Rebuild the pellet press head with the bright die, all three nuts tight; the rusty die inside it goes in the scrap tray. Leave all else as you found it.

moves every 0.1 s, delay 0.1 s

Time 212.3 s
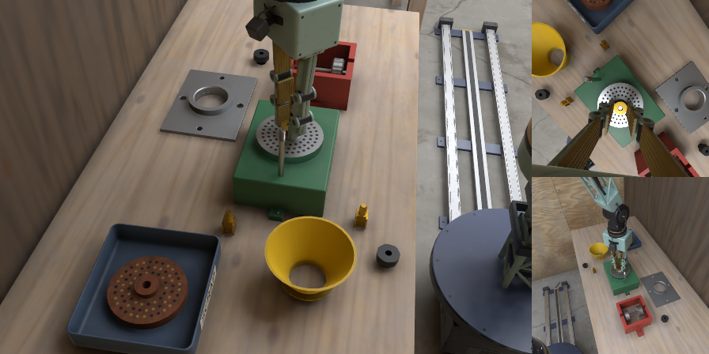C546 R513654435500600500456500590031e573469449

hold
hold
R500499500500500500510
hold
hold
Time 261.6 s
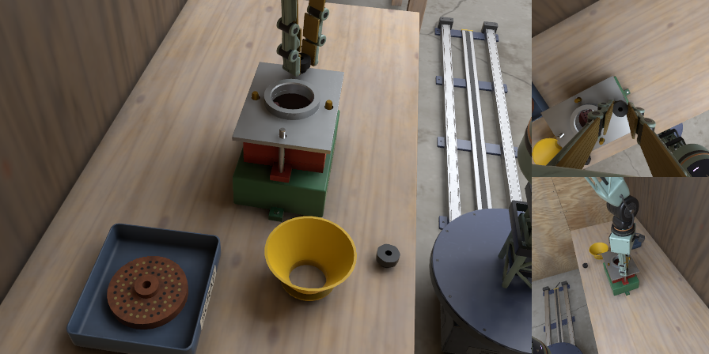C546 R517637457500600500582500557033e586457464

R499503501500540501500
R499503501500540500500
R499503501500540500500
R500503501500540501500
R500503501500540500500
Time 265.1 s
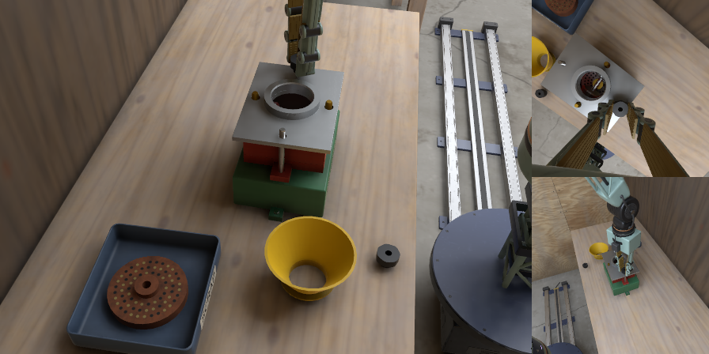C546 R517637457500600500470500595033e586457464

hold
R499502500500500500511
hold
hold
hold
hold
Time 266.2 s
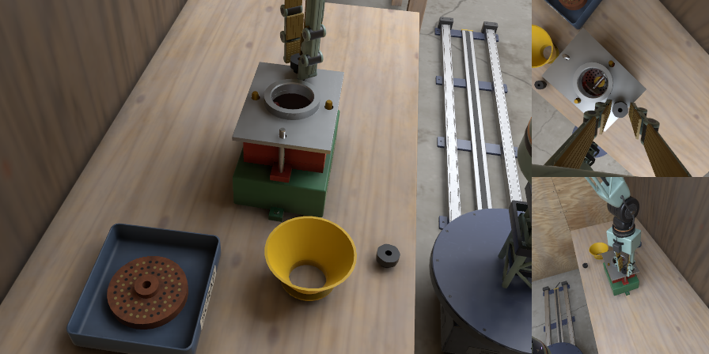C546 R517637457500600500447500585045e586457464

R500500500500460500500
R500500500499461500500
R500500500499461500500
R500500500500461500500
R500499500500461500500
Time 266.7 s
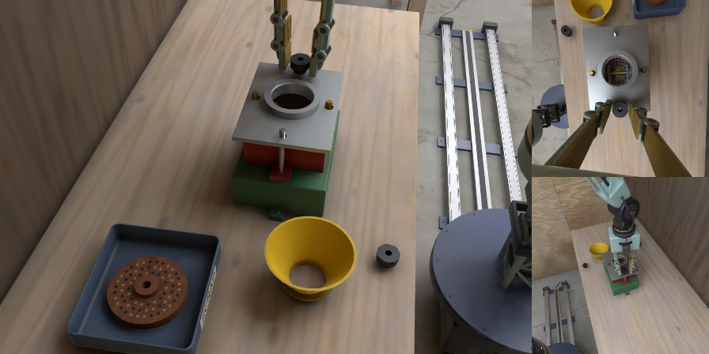C546 R517637457500600500403500525045e586457464

R500500500500460500500
R500500500500461500500
R500500500500461500500
R500500500500461500500
R500500500500461500500
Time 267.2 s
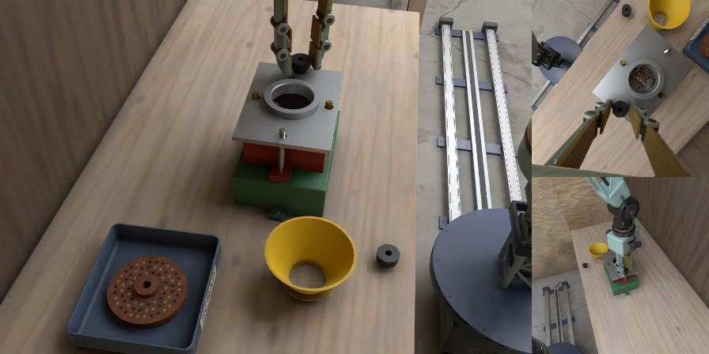C546 R517637457500600500413500451045e586457464

R500500500500461500500
R500500500500461500500
R500500500500461500500
R500500500500461500500
R500500500500461500500
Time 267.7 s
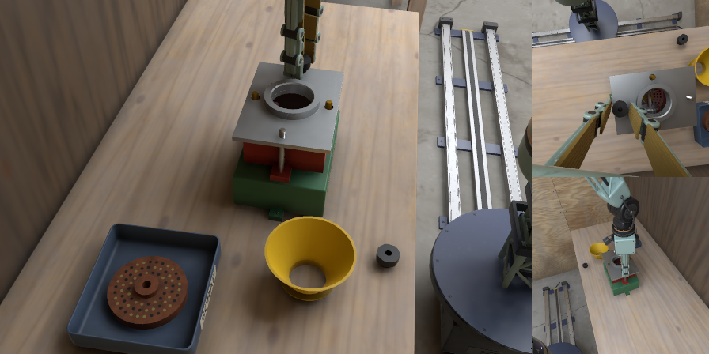C546 R517637457500600500469500405045e586457464

R500500500500461500500
R500500500500461500500
R500500500500461500500
R500500500500460500500
R500500500500461500500
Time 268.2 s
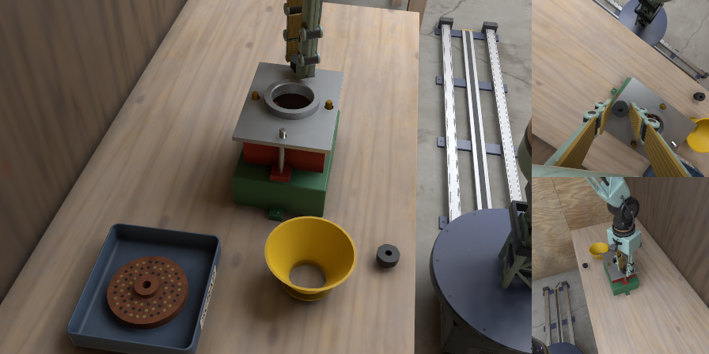C546 R517637457500600500543500410045e586457464

R500500500500461500500
R500500500500461500500
R500500500500461500500
R500500500500461500500
R500500500500461500500
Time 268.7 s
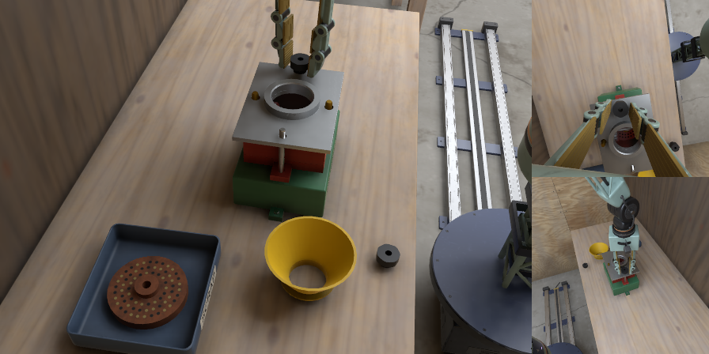C546 R517637457500600500593500464045e586457464

R500500500500461500500
R500500500500461500500
R500500500500461500500
R500500500500461500500
R500500500500461500500
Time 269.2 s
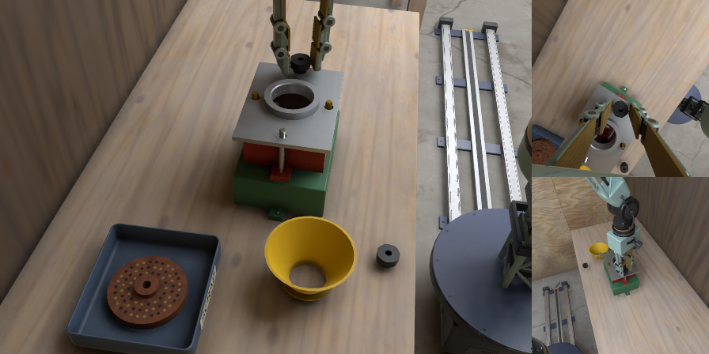C546 R517637457500600500593500537045e586457464

R500500500500461500500
R500500500500461500500
R500500500500461500500
R500500500500461500500
R500500500500460500500
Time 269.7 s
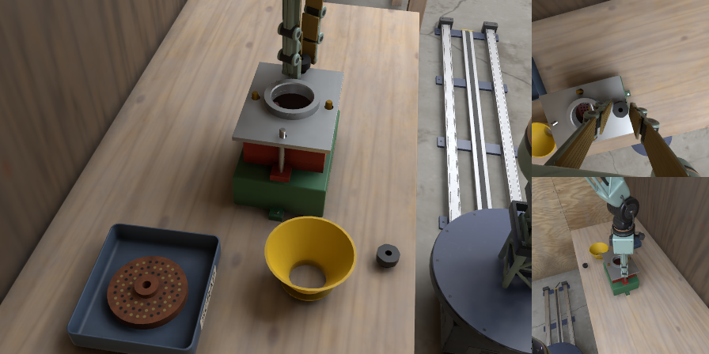C546 R517637457500600500543500591045e586457464

R500499500500464500460
R500499500500479500460
R500500500500494500460
hold
R500501500499500500465
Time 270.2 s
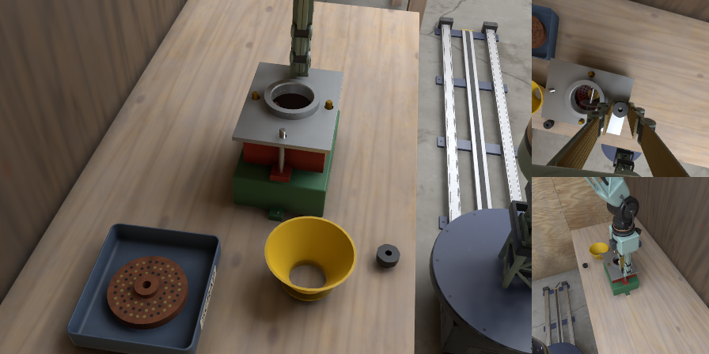C546 R517637457500600500510500600034e586457464

hold
R500500500500504500500
R500500500500519500500
R500500500500533500500
R500500500500539500500
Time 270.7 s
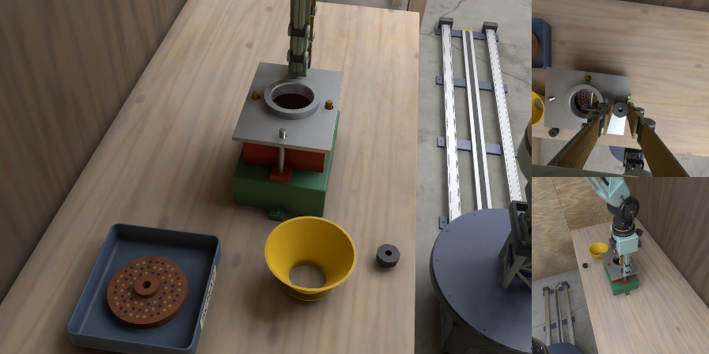C546 R517637457500600500535500594034e586457464

R500500500500539500500
R500500500500539500500
R500500500500539500500
R500500500500539500500
R500500500500539500500
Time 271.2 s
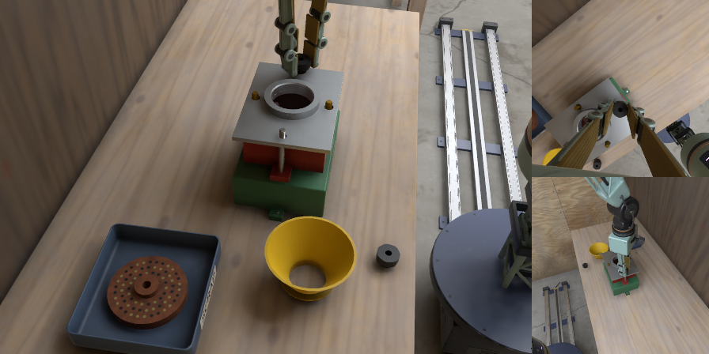C546 R517637457500600500590500544034e586457464

R500500500500540500500
R500500500500540500500
R500500500500539500500
R500500500500539500500
R500500500500539500500
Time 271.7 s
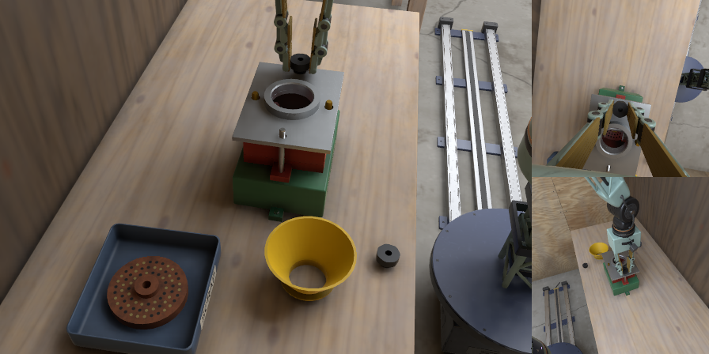C546 R517637457500600500595500470034e586457464

R500500500500539500500
R500500500500540500500
R499500500500539500500
R499500500500539500500
R499500500500539501500
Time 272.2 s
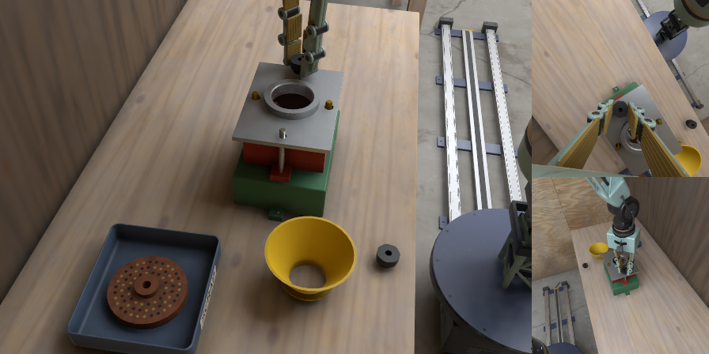C546 R517637457500600500549500413034e586457464

R499500500500539500500
R499500500500539500500
R499500500500539500500
R499500500500540501500
R499500500500539501500
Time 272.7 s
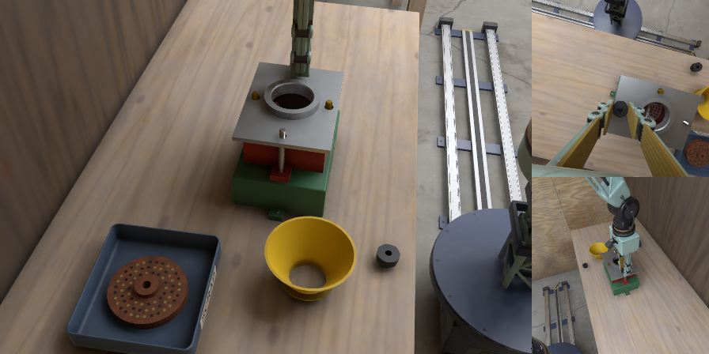C546 R517637457501600500476500403034e586457464

R499500500500539501500
R499500500500539500500
R499500500500540500500
R499500500500539500500
R499500500500539500500
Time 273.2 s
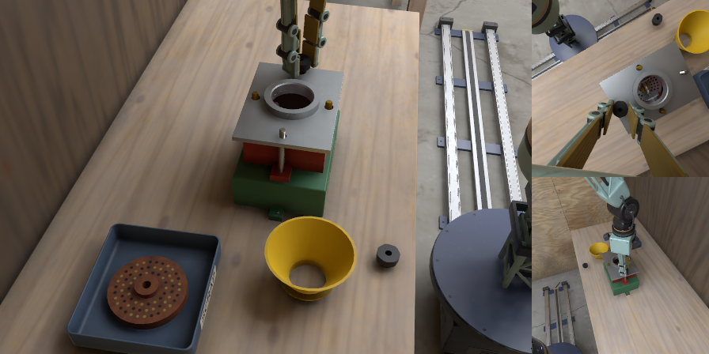C546 R517637457500600500416500445034e586457464

R500499501500539500500
R500499501500540500500
R500499500500540500500
R500499500500539500500
R500499500500539500500
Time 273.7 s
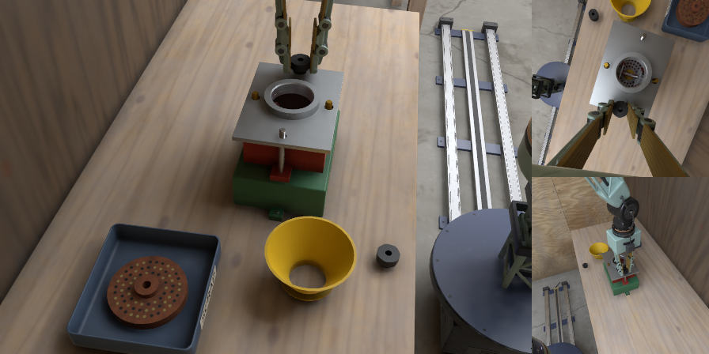C546 R517637457500600500402500518034e586457464

R500499501500539500500
R500499501500539500500
R500499500500539500500
R500499500500539500500
R500499500500539500500
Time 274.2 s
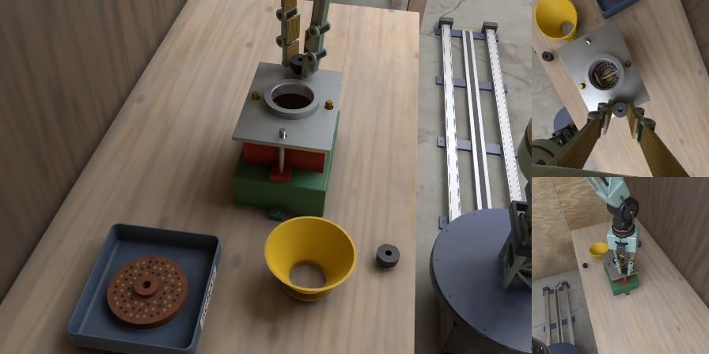C546 R517637457500600500440500580034e586457464

R500499500500536500500
R500499500500521500500
R500499500500507500500
hold
hold
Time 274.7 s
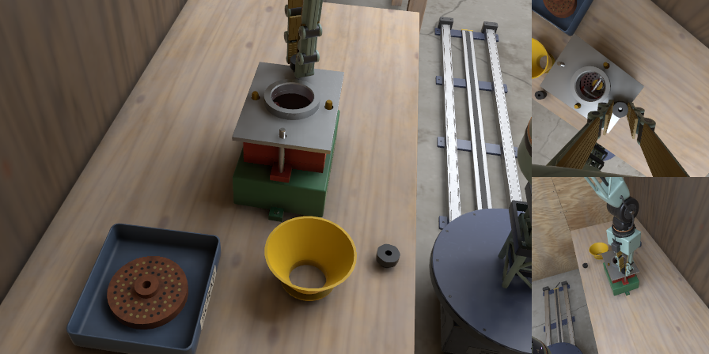C546 R517637457500600500470500596034e586457464

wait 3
R500498500
hold
hold
R500498500500500500511
hold
hold
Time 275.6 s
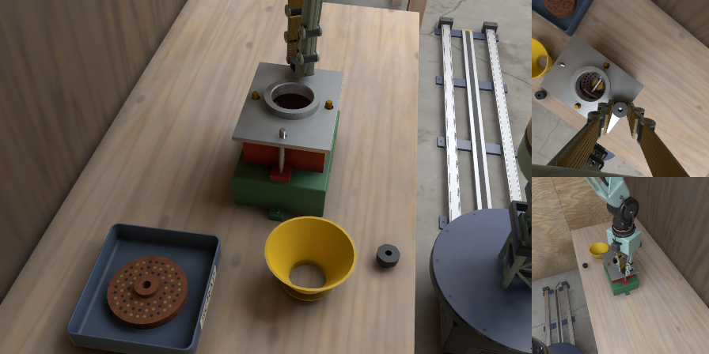C546 R517637457500600500470500596040e586456464

hold
R500501500500496500500
R500500500500481500500
R500500500500467500500
R500500500500462500500
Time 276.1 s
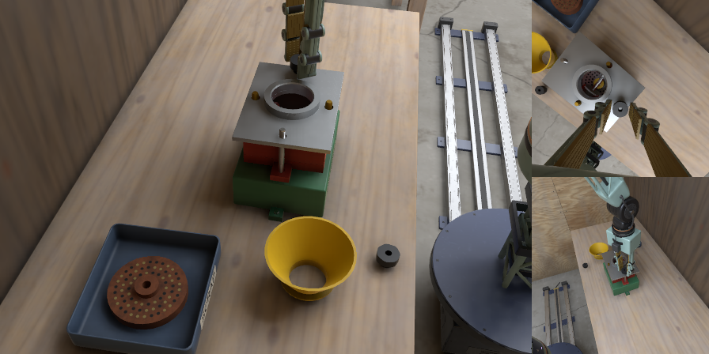C546 R517637457500600500453500588045e586456464

R500500500500461500500
R500500500500461500500
R500500500500461500500
R500501500500460500500
R500501500500461500500
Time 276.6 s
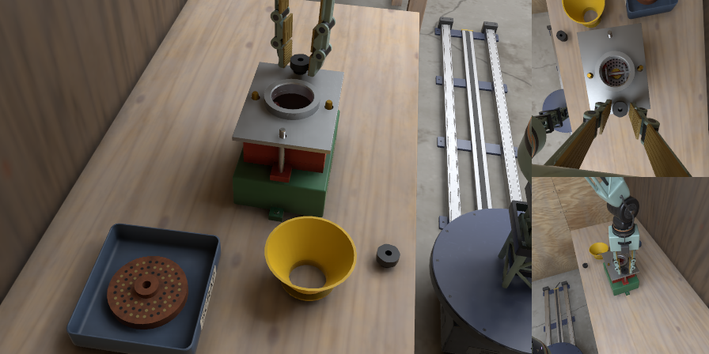C546 R517637457500600500405500532045e586457464

R500500500501461500500
R500499500501461500500
R500500500500461500500
R500500500500461500500
R500500500500461500500
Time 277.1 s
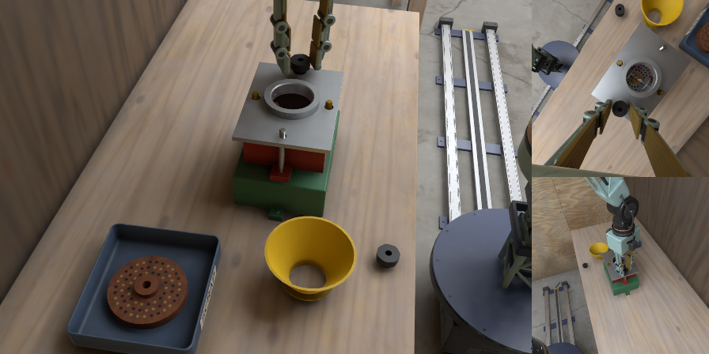C546 R517637457500600500409500458045e586457464

R500500500500461500500
R500501501500461500500
R500500500500461500500
R500500500500461500500
R500500500500461500500
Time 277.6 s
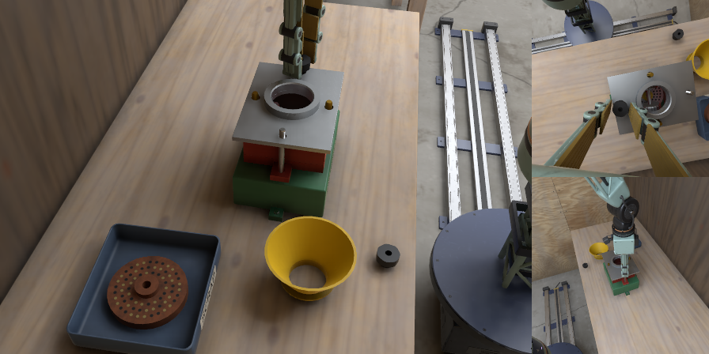C546 R517637457500600500462500407045e586457464

R500500500500461500500
R500500500500461500500
R500500500501460500500
R500500500501461500500
R500500500500461500500
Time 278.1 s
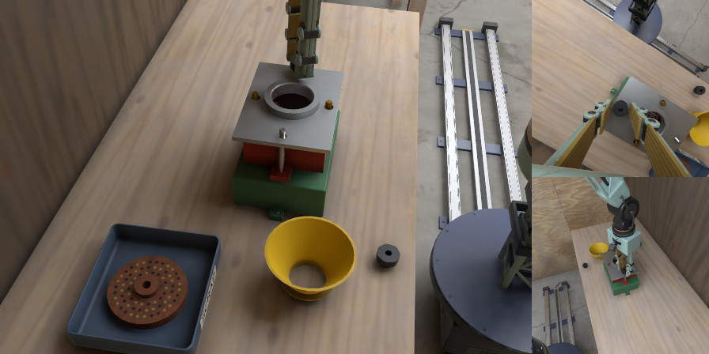C546 R517637457500600500536500407045e586457464

R500500500500461500500
R500500500500461500500
R500500500500461500500
R500500500500460500500
R500500500500460500500
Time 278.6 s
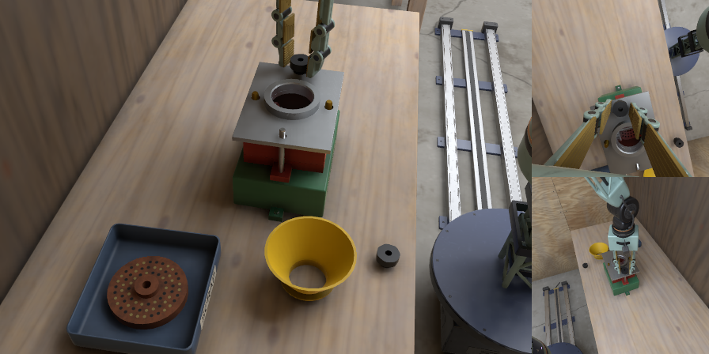C546 R517637457500600500590500457045e586457464

R500500500500461500500
R500500500500461500500
R500500500500461500500
R500500500500461500500
R500501500500461500500
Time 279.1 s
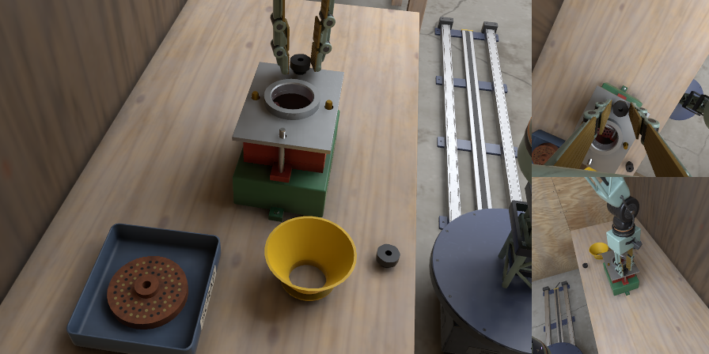C546 R517637457500600500595500530045e586457464

R500500500500461500500
R500500500500461500500
R500500500500461500500
R500500500500461500500
R500500500500461500500
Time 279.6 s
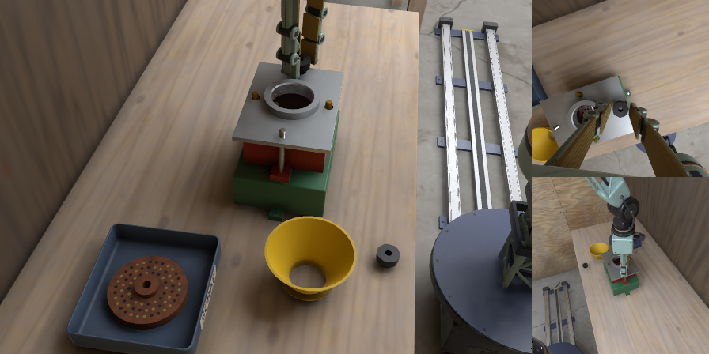C546 R517637457500600500549500587045e586457464

R500500500500465500460
R500500500500479500460
R500500500500493500460
R500500500500500500463
hold
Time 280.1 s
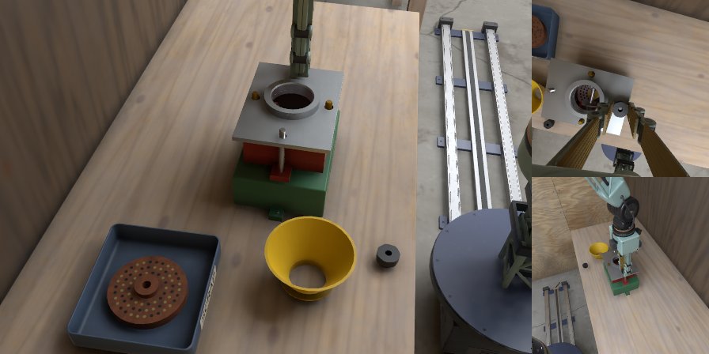C546 R517637457500600500509500600035e586457464

hold
R500500500500504500500
R500500500500518500500
R500500500500533500500
R500500500500539500500
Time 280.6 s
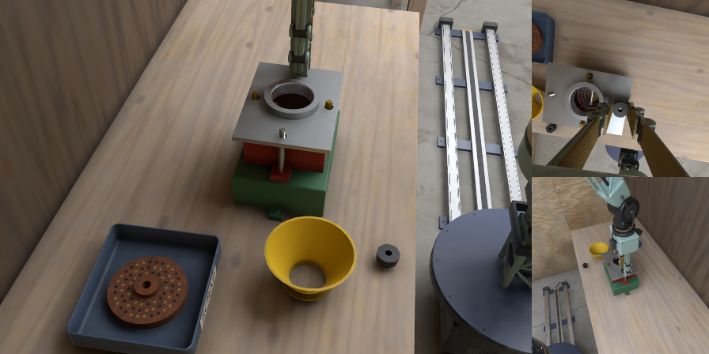C546 R517637457500600500528500596034e586457464

R500500500500540500500
R500500500500539500500
R500500499500539500500
R500500499500539500500
R500500499500540500500
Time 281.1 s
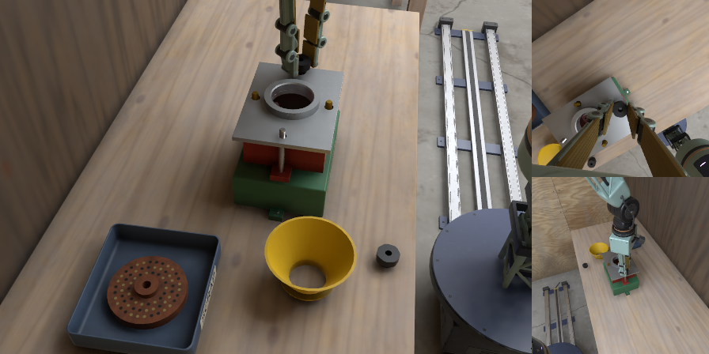C546 R517637457500600500586500550034e586457464

R500500500500539500500
R500500499500539500500
R500500499500540500500
R500500499500539500500
R500500499500539500500
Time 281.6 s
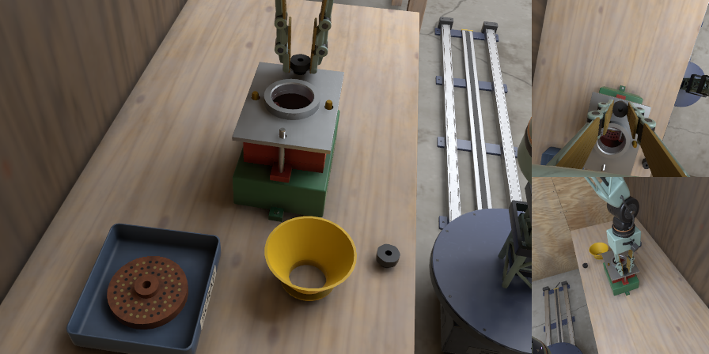C546 R517637457500600500597500477034e586457464

R499500499500539500500
R499500499500539500500
R499500499500539500500
R499500499500540500500
R499500500500539500500
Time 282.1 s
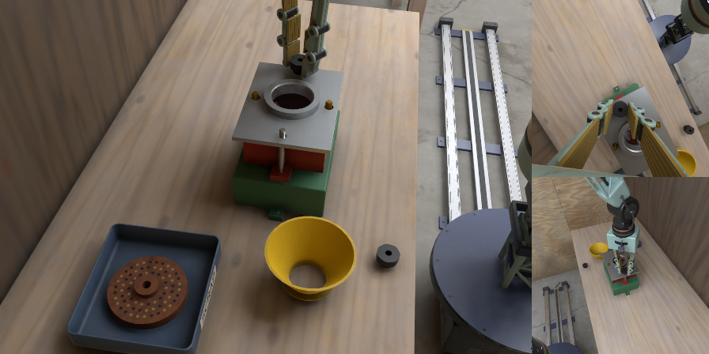C546 R517637457500600500556500417034e586457464

R499500500500539501500
R499500500500539501500
R499499500500540500500
R499499500500539500500
R499499500500539500500
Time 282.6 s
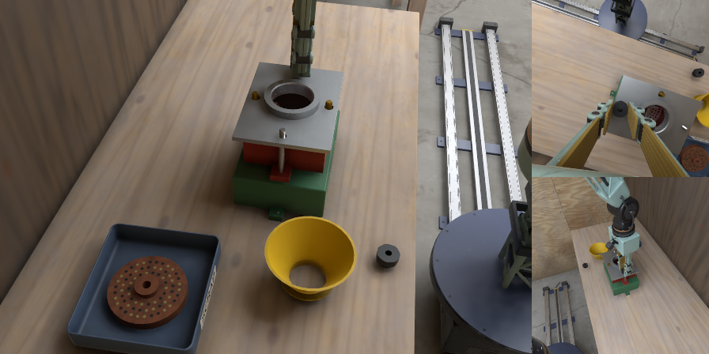C546 R517637457501600500484500401034e586457464

R499499500500539500500
R499499500500539501500
R499499500500539501500
R499499500500540500500
R499499500500539500500
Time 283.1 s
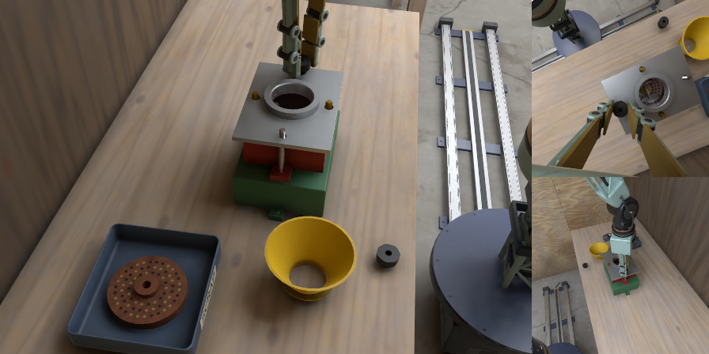C546 R517637457500600500421500439034e586457464

R499499500500539500500
R499499500500540500500
R500499500500540500500
R500499500500539500500
R500499500500539500500
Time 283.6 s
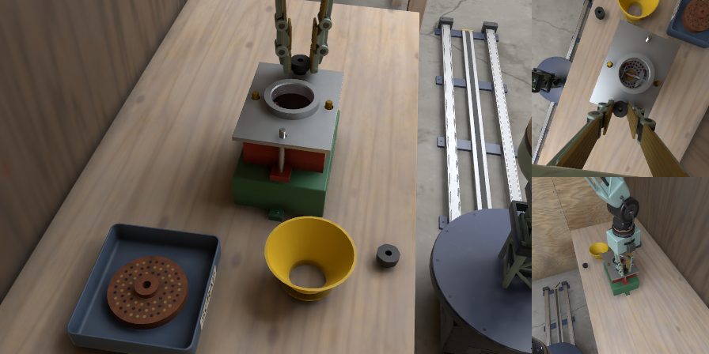C546 R517637457500600500401500510034e586457464

R500499500500539500500
R500499500500539500500
R500499500500539500500
R500499500500539500500
R500499500500539500500
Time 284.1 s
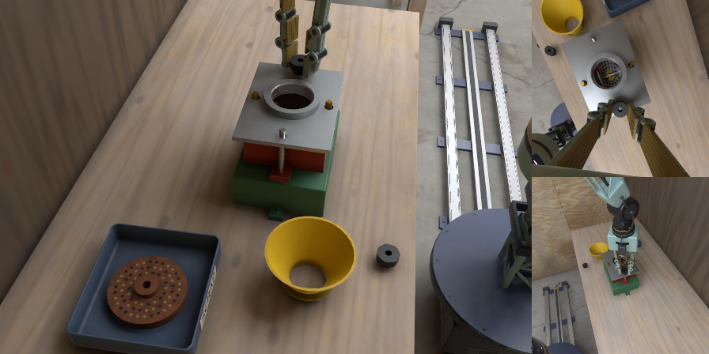C546 R517638457500600500434500575034e586457464

R500499500500535500500
R500499500500521500500
R500499500500507500500
hold
hold
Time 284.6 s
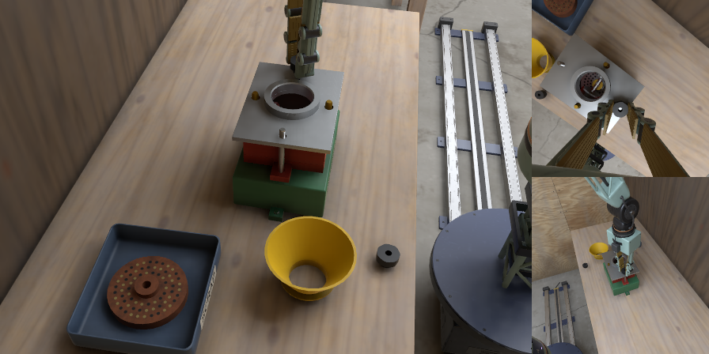C546 R517638457500600500470500595034e586457464

R500499500500500500510
hold
hold
hold
R500500500500496500500
R500500500500482500500
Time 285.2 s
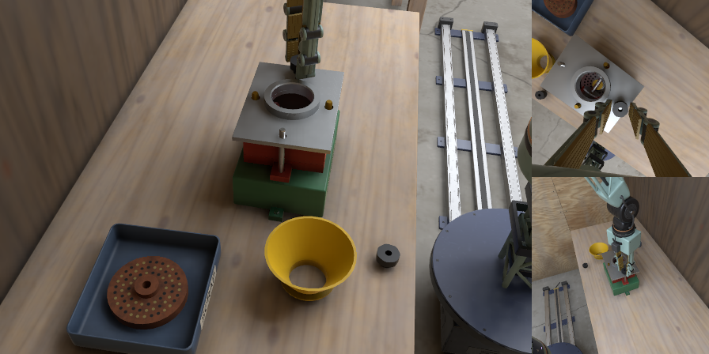C546 R517637457500600500470500595045e586457464

R500500500500467500500
R500500500500461500500
R500500500500461500500
R500500500500461500500
R500500500500461500500
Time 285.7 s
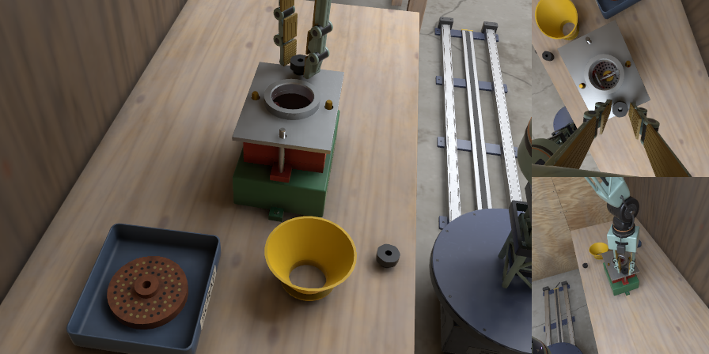C546 R517637457500600500419500559045e586457464

R500500500500461500500
R500500500500461500500
R500500500500461500500
R500501500500461500500
R500501500500460500500
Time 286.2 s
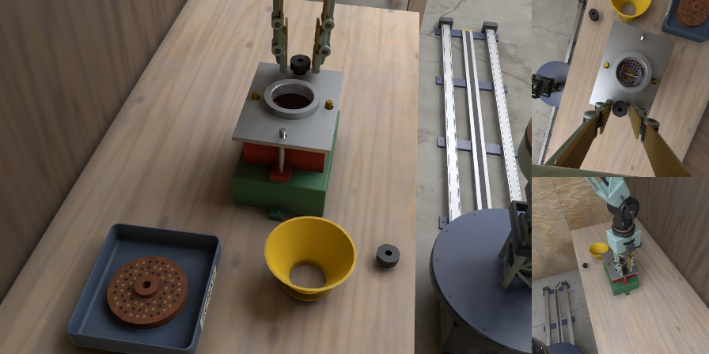C546 R517637457500600500401500487045e586457464

R500500500500461500500
R500499500500461500500
R500500500500461500500
R500501500500461500500
R500500500500461500500
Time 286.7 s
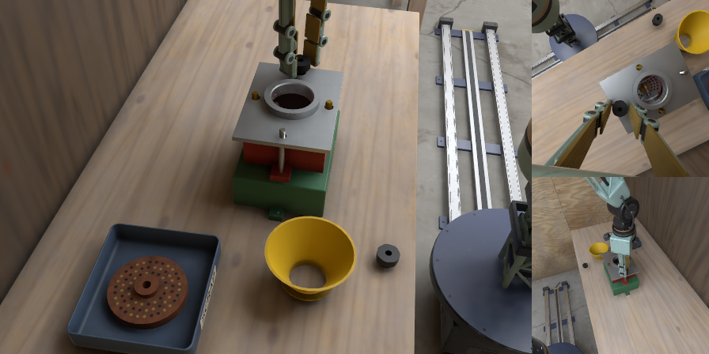C546 R517637457500600500437500423045e586457464

R500500500500461500500
R500500500500461500500
R500500500500461500500
R500500500500461500500
R500500500500461500500
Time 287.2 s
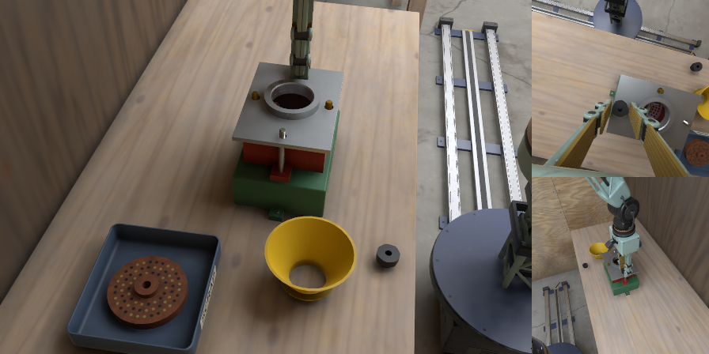C546 R517637457500600500507500400045e586457464

R500500500500461500500
R501500500500461500500
R500500500500461500500
R500500500500460501500
R500500500500460501500
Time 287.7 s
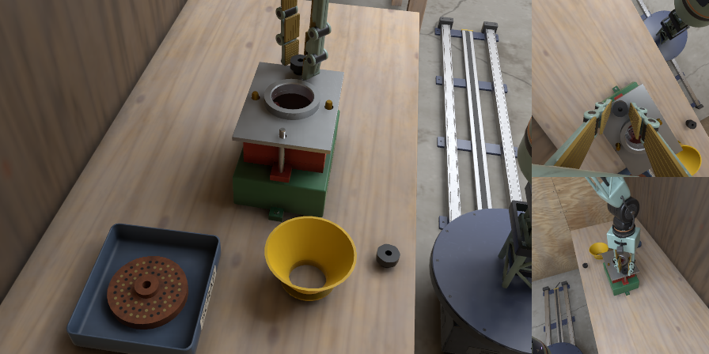C546 R517637457500600500573500432045e586457464

R500500500500461500500
R500500500500462500500
R500500500500461500500
R500500501500461500500
R499501500500461500500
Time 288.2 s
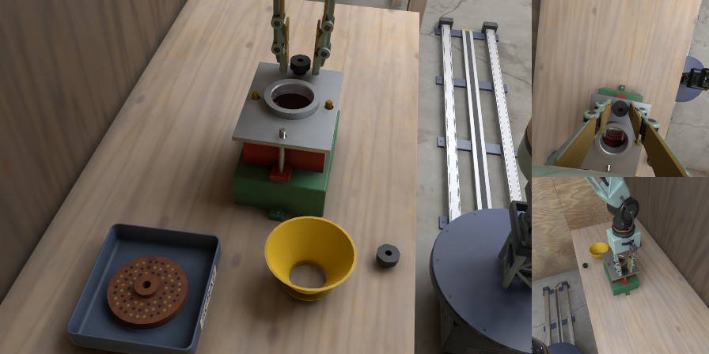C546 R517637457500600500600500500045e586457464

R500500500500461500500
R501499500500460500500
R500500500500460500500
R500501500500461500500
R500500500500461500500
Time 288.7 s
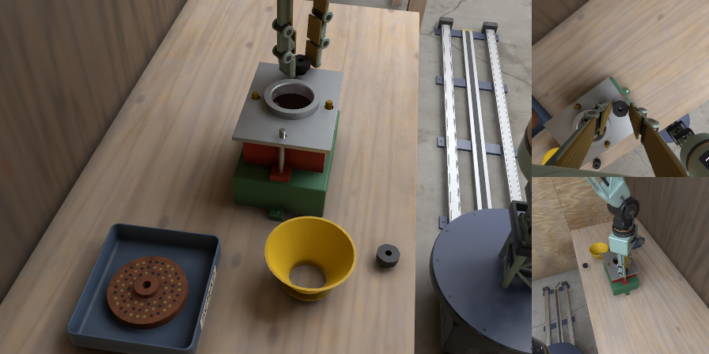C546 R517638457500600500572500569045e585457464

R500500500500461500500
R500500500500461500500
R500500500500465500460
R500500500500479500460
R500500500500494500460
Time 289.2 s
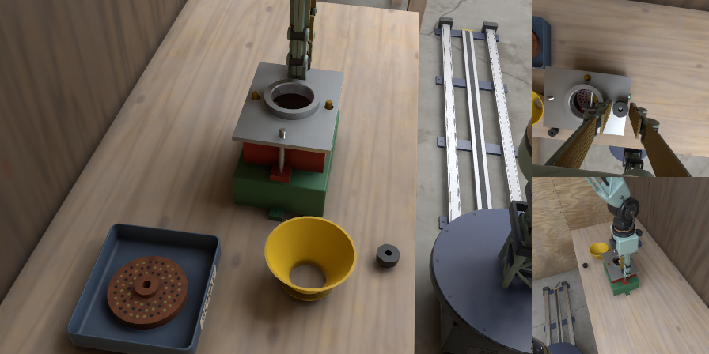C546 R517638457500600500512500599044e585457464

R500500500500500500460
R500500500
hold
R500500500500504500500
R500500500500519500500
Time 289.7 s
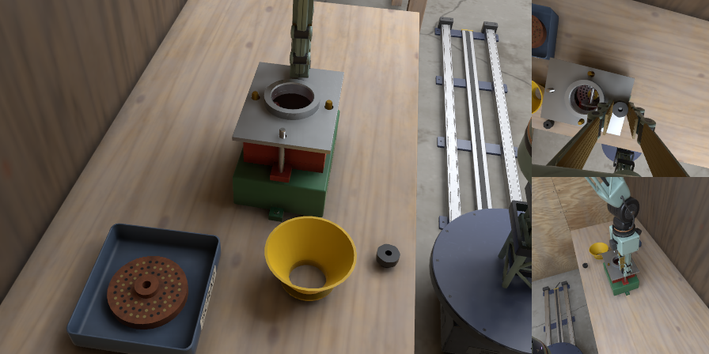C546 R517638457500600500510500599034e585457464

R500500500500533500500
R500500500500539500500
R500500500500539500500
R500500500500539500500
R500500500500539500500
